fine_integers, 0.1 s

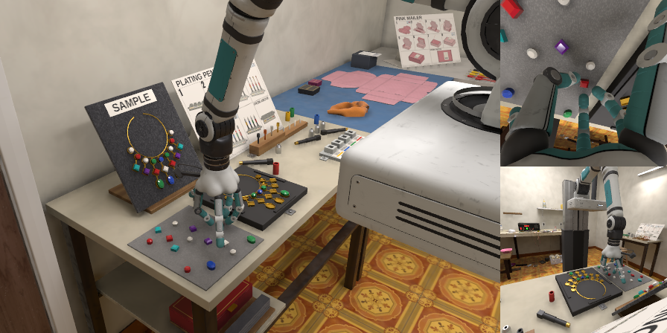R 602 -52 770, 0 -1 -100, -46 -89 1, 29, tips 0 -22 147, 113 -36 129, 13 18 147, -13 18 146, -113 -36 129. Base. Camera -3 551 1371, 57 -68 -47, -77 -64 0
60223,-5215,77033,30481,-7357,-23,2856,0,-2215,14697,11314,-3639,12899,1336,1806,14692,-1290,1809,14638,-11277,-3648,12877,0,0,0

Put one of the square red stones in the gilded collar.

60190,-5250,77024,30499,-7363,-24,2919,0,-2186,14695,11322,-3633,12922,1354,1871,14707,-1299,1819,14635,-11251,-3659,12920,13,-11,1
